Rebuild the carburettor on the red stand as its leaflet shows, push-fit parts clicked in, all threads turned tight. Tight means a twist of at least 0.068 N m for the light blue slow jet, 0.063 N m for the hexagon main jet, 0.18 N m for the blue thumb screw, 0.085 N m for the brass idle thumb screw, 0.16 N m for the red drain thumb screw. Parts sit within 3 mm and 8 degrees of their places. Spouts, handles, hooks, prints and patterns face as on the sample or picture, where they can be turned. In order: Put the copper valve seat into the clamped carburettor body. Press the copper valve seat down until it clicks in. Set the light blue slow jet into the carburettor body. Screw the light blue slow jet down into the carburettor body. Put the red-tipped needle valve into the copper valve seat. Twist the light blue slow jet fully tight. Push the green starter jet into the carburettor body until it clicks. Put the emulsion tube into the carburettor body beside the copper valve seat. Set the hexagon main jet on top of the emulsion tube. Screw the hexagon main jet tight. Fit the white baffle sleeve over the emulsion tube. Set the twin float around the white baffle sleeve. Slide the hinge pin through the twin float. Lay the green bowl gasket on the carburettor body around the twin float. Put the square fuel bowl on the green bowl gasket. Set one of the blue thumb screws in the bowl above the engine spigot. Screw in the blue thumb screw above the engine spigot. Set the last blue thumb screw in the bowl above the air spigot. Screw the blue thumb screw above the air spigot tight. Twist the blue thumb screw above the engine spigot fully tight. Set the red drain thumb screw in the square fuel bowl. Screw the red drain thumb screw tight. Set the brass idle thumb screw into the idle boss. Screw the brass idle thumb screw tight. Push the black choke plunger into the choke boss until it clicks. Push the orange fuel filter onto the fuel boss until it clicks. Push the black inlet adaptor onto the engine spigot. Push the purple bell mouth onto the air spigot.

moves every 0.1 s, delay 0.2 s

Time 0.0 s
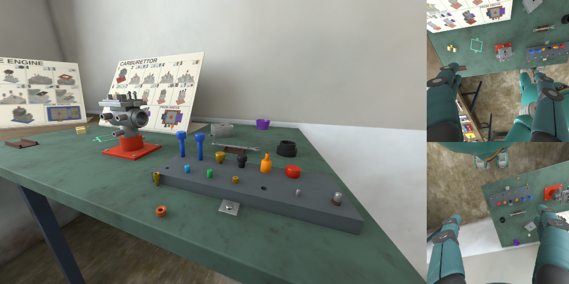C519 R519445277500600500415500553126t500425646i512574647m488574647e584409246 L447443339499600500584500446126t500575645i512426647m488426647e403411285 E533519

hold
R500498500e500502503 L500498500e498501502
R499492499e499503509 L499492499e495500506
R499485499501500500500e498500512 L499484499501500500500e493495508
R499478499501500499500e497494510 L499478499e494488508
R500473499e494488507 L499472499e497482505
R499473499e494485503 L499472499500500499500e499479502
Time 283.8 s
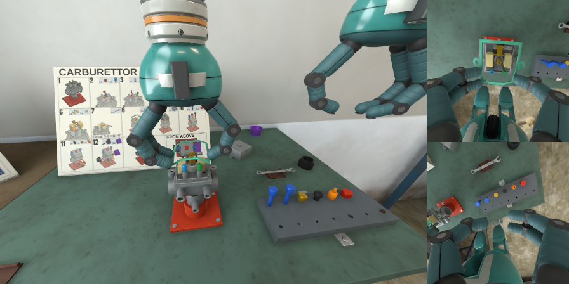C529 R548518302499600500598501481030t500476629i512523631m488523630e618459274 L489535295499600505599500517050t500534632i512467633m488467633e418472276 E491529

L500505500
L500506500
L500506500
L500505500
L500505500
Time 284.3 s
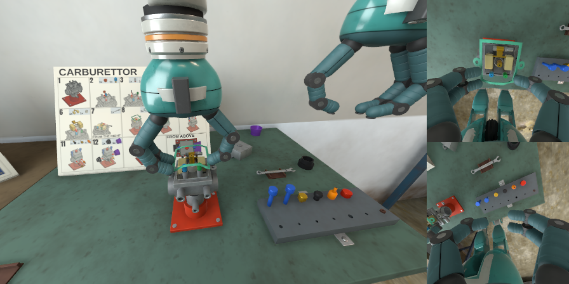C529 R548518302499600500598501481030t500476629i512523631m488523630e618459274 L489538295499600506599500517050t500534632i512467633m488467633e417473276 E491529

L500505500
L500505500
L500505500
L500504500
L500504500
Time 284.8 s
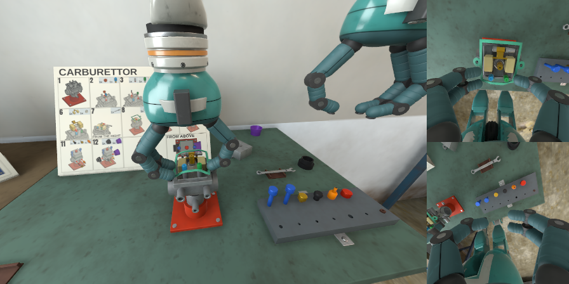C529 R548518302499600500598501481030t500476629i512523631m488523630e618459274 L489540295499600506599500517050t500534632i512467633m488467633e417475275 E491529

L500504500
L500503500
L500503500
L500503500
L500500500
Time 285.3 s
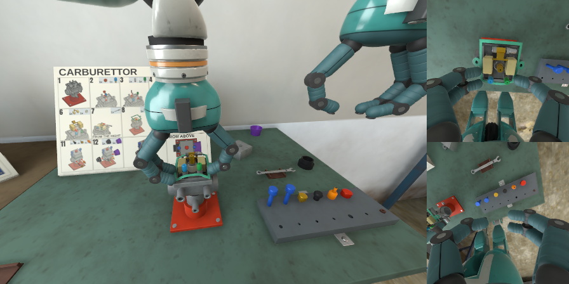C529 R548518302499600500598501481030t500476629i512523631m488523630e618459274 L489542295499600506599500517050t500534632i512467633m488467633e417476275 E491529

hold
hold
hold
hold
hold
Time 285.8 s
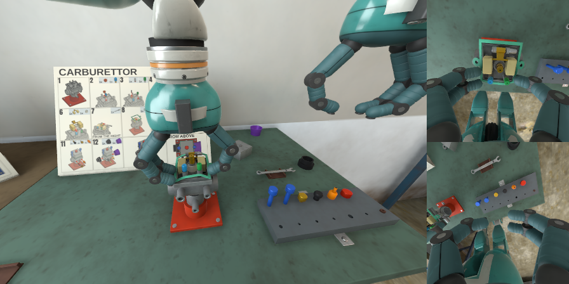C529 R548518302499600500598501481030t500476629i512523631m488523630e618459274 L489543295499600506599500517050t500534632i512467633m488467633e417476275 E491529

hold
hold
Lt500500501i500500501m500500501
Lt500501501i500498502m500498502
Lt500502503i500497504m500497504
hold
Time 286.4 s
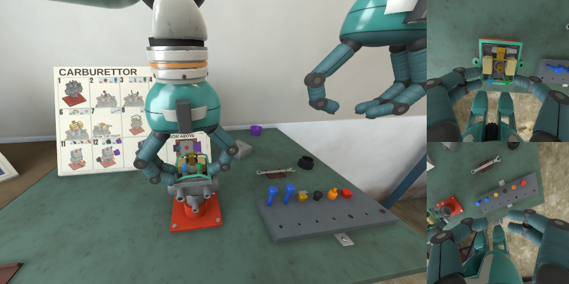C529 R548518302499600500598501481030t500476629i512523631m488523630e618459274 L489542295499600506599500517052t500535633i512466634m488466634e417476275 E491529

hold
hold
Li500500501
L500498500
L500493500
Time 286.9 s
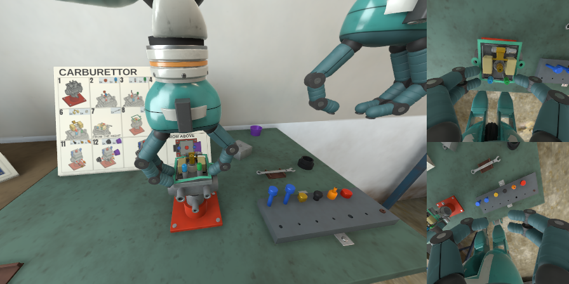C529 R548518302499600500598501481030t500476629i512523631m488523630e618459274 L489542295499600506599500517055t500536635i512464637m488464637e417476275 E491529

L500485500t500502501
L500479500
L500483500i500499500
L500492500m500499500
hold
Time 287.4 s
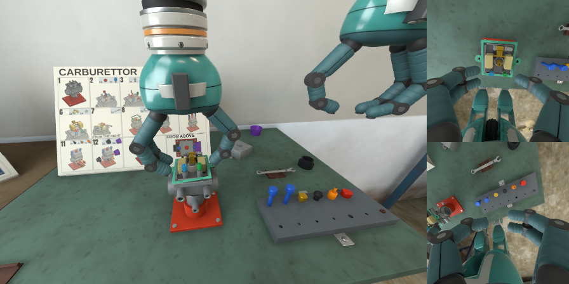C529 R548518302499600500598501481030t500476629i512523631m488523630e618459274 L489535295499600507599500517056t500537636i512464637m488464637e417473276 E491529

hold
hold
L500500502500507501500t500503504i500495507m500495507
L500499504499515501500t500513509i500488509m500487509
L501498504498518501500t500518509i500483508m500482508
L501498504498518500500m500487504
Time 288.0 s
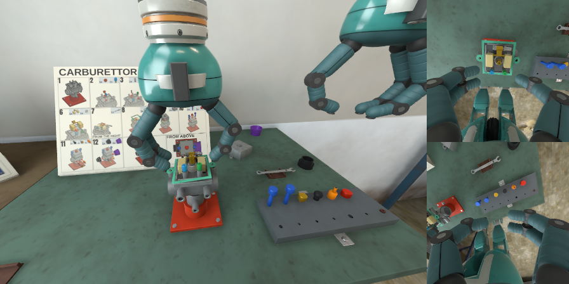C529 R548518302499600500598501481030t500476629i512523631m488523630e618459274 L489534296499600506599500513059t500538637i512462639m488462638e417472276 E491529

L500498504499518500500
L499498504499518501500i500497500
L500497504499518501500
L501498504499517500500
L501498505499517500500
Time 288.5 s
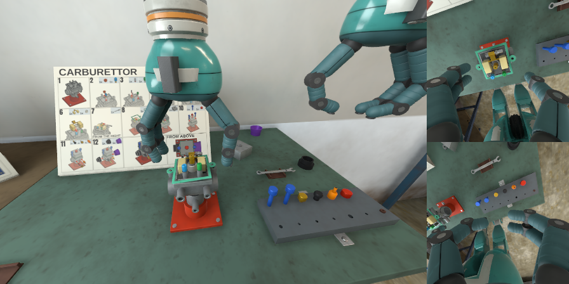C529 R548518302499600500598501481030t500476629i512523631m488523630e618459274 L489533298499600504598502479095t500557646i512445647m488445647e418471276 E491529

L500498505498518500500
L500498504498518500500
L500498503499516500500
L500499502500510500500
L500499501
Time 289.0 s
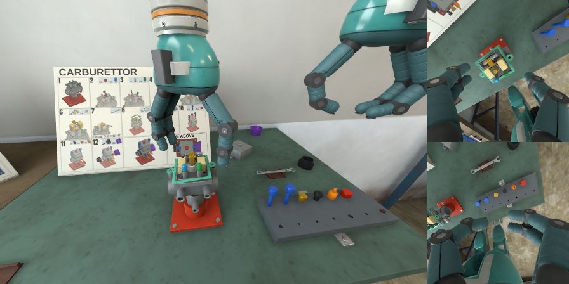C529 R548518302499600500598501481030t500476629i512523631m488523630e618459274 L490532300500600500584500445095t500556646i512445647m488444647e419470276 E491529

hold
hold
L500505500
L500509500
L500511500
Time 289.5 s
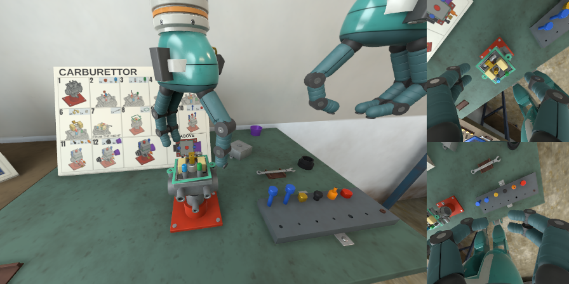C529 R548518302499600500598501481030t500476629i512523631m488523630e618459274 L490532301500600500580500440095t500556646i512445647m488444647e419470276 E491529

L501511500
L501511500
L500511500
L499511500
L500510500
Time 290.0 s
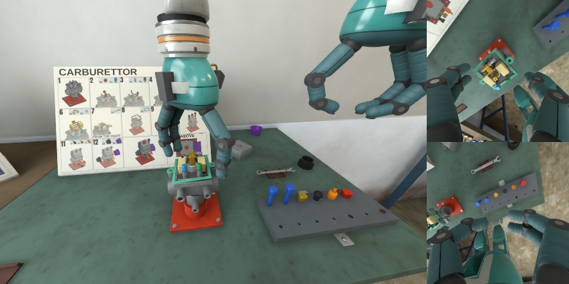C529 R548518302499600500598501481030t500476629i512523631m488523630e618459274 L490538301500600500580500440095t500556646i512445647m488444647e420473276 E491529

L500506500
hold
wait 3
L501500499
L502500499
L502500499
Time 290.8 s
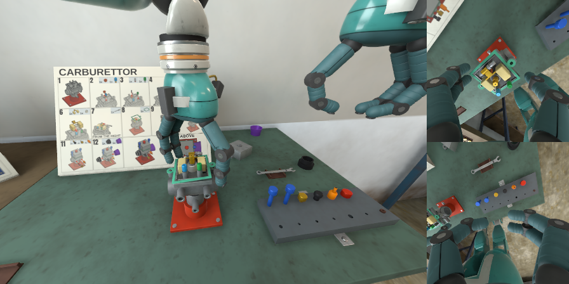C529 R548518302499600500598501481030t500476629i512523631m488523630e618459274 L490541301500600500580500440095t500556646i512445647m488444647e420475276 E491529

L502500499
L502500498
L502500498
hold
hold
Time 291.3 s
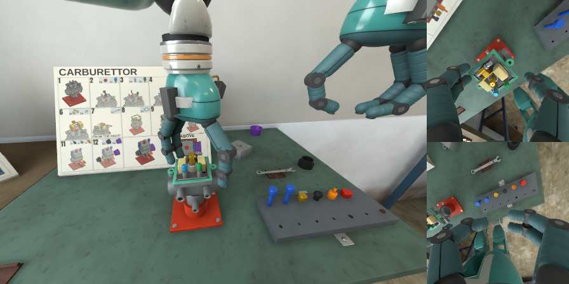C529 R548518302499600500598501481030t500476629i512523631m488523630e618459274 L491541300500600500580500440095t500556646i512445647m488444647e420475276 E491529

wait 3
L498497502
L497493503
L497485502
L499478500
L500475500
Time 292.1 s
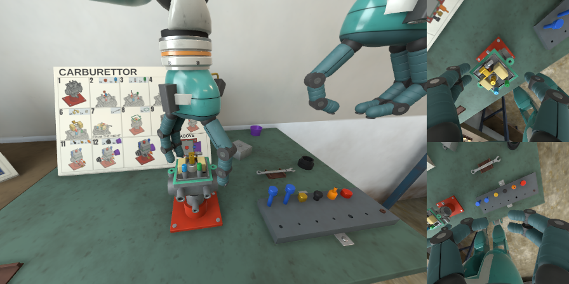C529 R548518302499600500598501481030t500476629i512523631m488523630e618459274 L490540300500600500580500440095t500556646i512445647m488444647e420475276 E491529

L500477500
L500485500
hold
hold
hold
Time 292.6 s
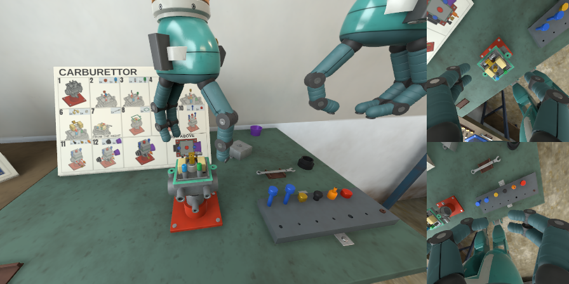C529 R548518302499600500598501481030t500476629i512523631m488523630e618459274 L490529300500600501580500440095t500556646i512445647m488444647e419468276 E491529

hold
Rt500498502i500502502m500502502
Rt500488511i500512510m500513511 L500500500
Rt500471517i500531516m500531517
Rt500459514i500539514m500539514
Rt500464507i500535507m500534507
Rm500520501
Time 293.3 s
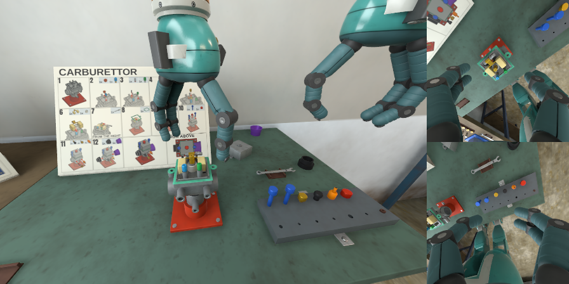C529 R548518302499600500598501481067t500458643i512542644m488543645e618459274 L490529301500600500580500440095t500556646i512445647m488444647e419468276 E491529

Rt500488498i500512498m500512498
Ri500506499
Rm500504499
hold
R495506510500503500500t500511500i500491500m500491500 L489498497500495500500
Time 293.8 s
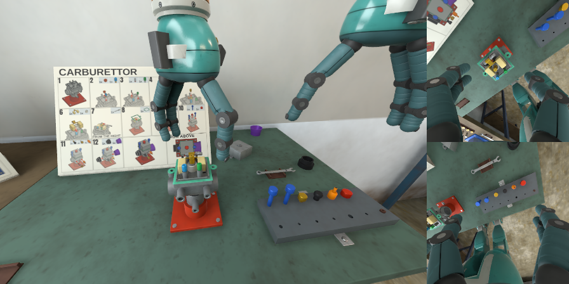C529 R548518302499600500598501481126t500426646i512573647m488572647e618459274 L490529301500600500580500440095t500556646i512445647m488444647e419468276 E491529

R486517527500509500500t500513500i500488500m500488500 L471495492500484500500
R479526540500514500500t500512500i500489500m500489500 L457493489500477500500
R477528544500515500500t500508499i500490499m500489499 L453492487499475500500
R478528544501515500500t500506500i500490500m500489500 L453492487499475500500
R478527543501516500500t500505500i500489500m500489500 L454492487500475500500
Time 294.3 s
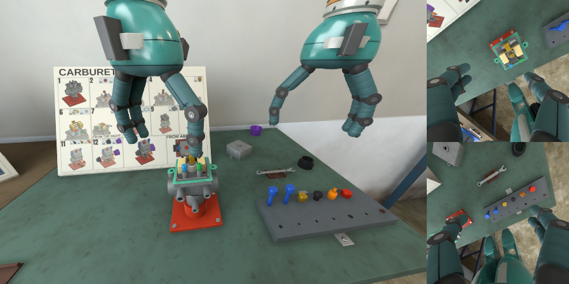C529 R541526314499600499594501467106t500439646i512562647m488562647e612465280 L477526297500600501592500462095t500556646i512445647m488444647e409467272 E491529

R478527543501516500500t500505500i500496500m500495500 L455492487500475500500
R478528544501515500500t500506500i500496500m500495500 L454492487499475500500e464488468
R478528544501515500500t500503500i500500499m500499500 L454492487499475500500
R477527545501515500500t500505501i500492500m500492500 L454492487499475500500
R479525541501514500500t500499500i500498500m500498500 L458492488499477500500
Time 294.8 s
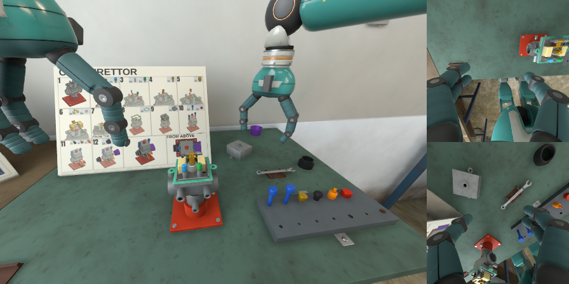C529 R529541338499600499581500442087t500447646i512552647m488550647e592475292 L452522289500600500600500509095t500556646i512445647m488444647e387463257 E491529

R482522536501512500500t500502500m500499500 L462493489500480501500
R487519526502509500500t500513499i500490500m500491500 L471495491500485501500
R493519514t500503500i500500499m500501500 L479497494499489500500
R498515506501502500500t500506500i500495500m500496500 L487498497499493500500
Rt500495500i500505500m500505500 L495499499500496500500
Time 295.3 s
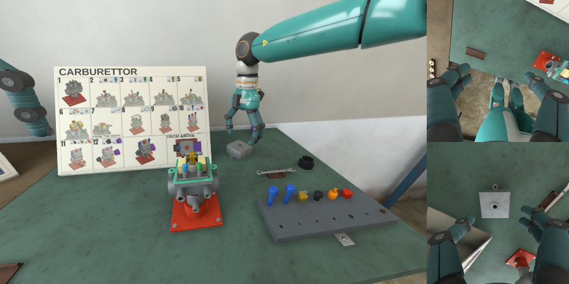C529 R520554355500600500567500425073t500454646i512545647m488544647e567483297 L432518283500600500590500544095t500556646i512445647m488444647e374458238 E491529

R500501500m500504500
hold
L500500500
hold
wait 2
R502506502500501500500
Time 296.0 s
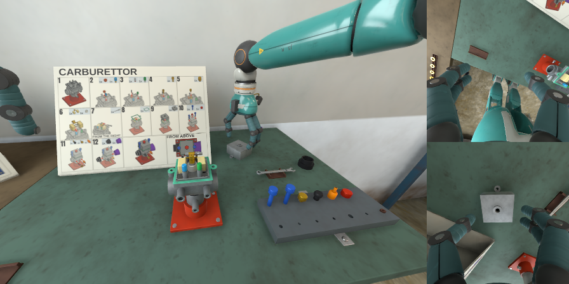C529 R519557356500600500566501425080t500451646i512548647m488548647e565485297 L430518283500600500587500549095t500556646i512445647m488444647e372457235 E491529

R503513503500503500500
R502516502
R501514501
R500511500
R499508500
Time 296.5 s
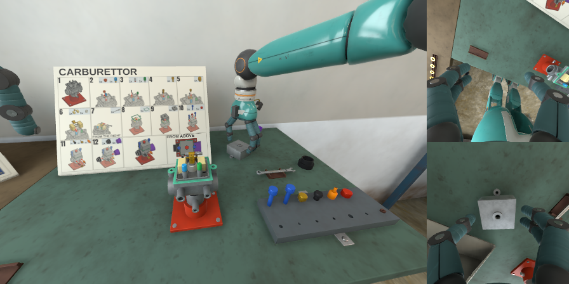C529 R520562357500600500564501423080t500451646i512548647m488548647e563487297 L430518283500600500587500549095t500556646i512445647m488444647e372457235 E491529

R500504500
hold
hold
hold
Rt500506500i500495500m500495500
hold
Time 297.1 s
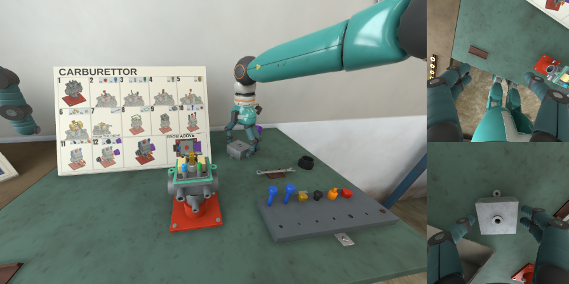C529 R520565357500600500564501423080t500451646i512548647m488548647e562489296 L430518283500600500587500549095t500556646i512445647m488444647e372457235 E491529

hold
Ri500495500m500495500
Rt500504500i500495500m500495500
Rt500504500i500495500m500495500
Rt500504500i500495500m500495500
Rt500505500i500495500m500495500
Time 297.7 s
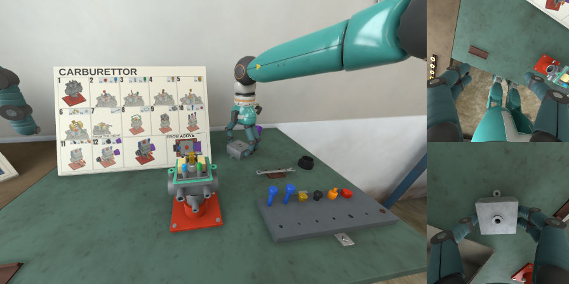C529 R520565357500600500564501423065t500458646i512541647m488540647e562489296 L430518283500600500587500549095t500556646i512445647m488444647e372457235 E491529

Rt500501500i500499500m500499500
Rt500507499i500496499m500496499
Rt500514498i500491499m500491499
Rt500518496i500487498m500487498
R500497500t500517497
R500492500t500518497i500485498m500485498
R499484498500496500500
R498477495499488500500
R496474489499478500500
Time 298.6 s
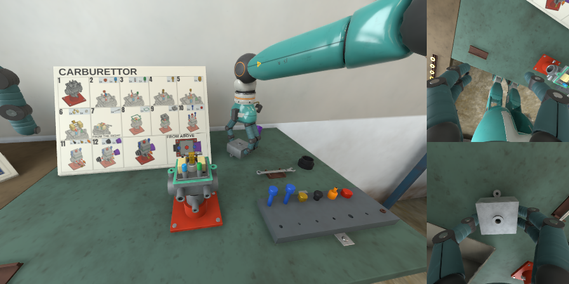C529 R520562357500600500564501423059t500462645i512538647m488538647e562488296 L430518283500600500587500549095t500556646i512445647m488444647e372457235 E491529

R494476482500470500500
R493480476500464500500
R492483473500463499500
R491483472500463499500
R491483472499463500500
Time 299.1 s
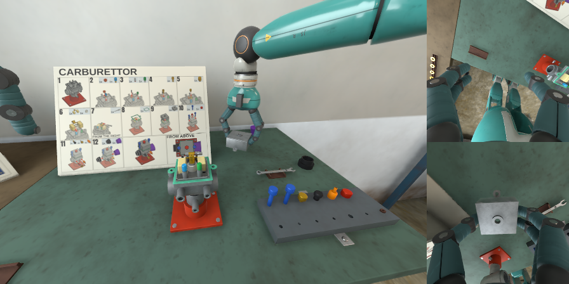C529 R517549346500600501596500471059t500461645i512538647m488538647e573481297 L430518283500600500587500549095t500556646i512445647m488444647e372457235 E491529

R491483472499463500500
R491483471499463500500
R491483471499463500500
R491483472499463500500
R491483472500463500500
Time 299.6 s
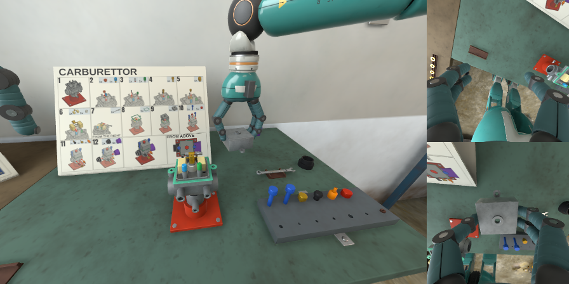C529 R513541332500600500594500534059t500461645i512538647m488538647e578476296 L430518283500600500587500549095t500556646i512445647m488444647e372457235 E491529

R491484472500463500500
R491484472499463500500
R491483472499462499500
R491483472500463499500
R490483472500463500500
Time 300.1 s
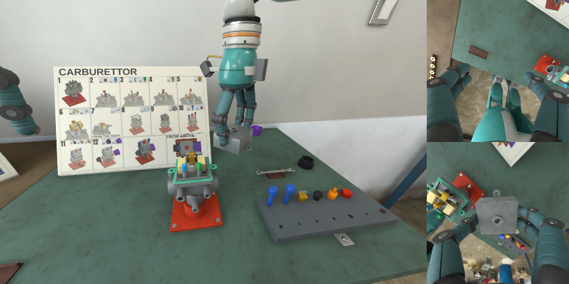C529 R508532317500600500550500587059t500461645i512538647m488538647e581472296 L430518283500600500587500549095t500556646i512445647m488444647e372457235 E491529

R490485473499465500500
R489488476499470500500
R487495483499479500500
R485502492
R487505497500498500500e487500502
